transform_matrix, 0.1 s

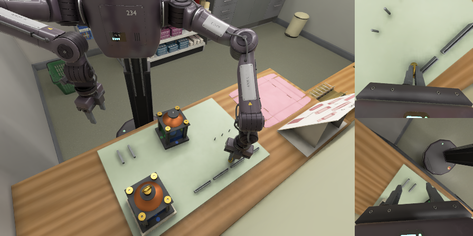R 390 -123 237, 0 0 -100, -94 33 0, 65. L 531 454 40, 0 -1 -100, 44 90 -1, 5. Base. Camera 888 112 818, -62 11 -78, 10 99 6
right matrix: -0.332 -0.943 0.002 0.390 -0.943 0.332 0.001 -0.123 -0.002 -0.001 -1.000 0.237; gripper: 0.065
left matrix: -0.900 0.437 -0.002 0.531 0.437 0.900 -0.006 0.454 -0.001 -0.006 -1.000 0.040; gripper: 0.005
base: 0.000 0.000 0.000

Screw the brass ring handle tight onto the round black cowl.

right matrix: -0.332 -0.943 0.003 0.390 -0.943 0.332 0.002 -0.123 -0.003 -0.002 -1.000 0.237
left matrix: -0.903 0.429 0.004 0.529 0.429 0.903 -0.001 0.451 -0.004 0.000 -1.000 0.062; gripper: 0.000
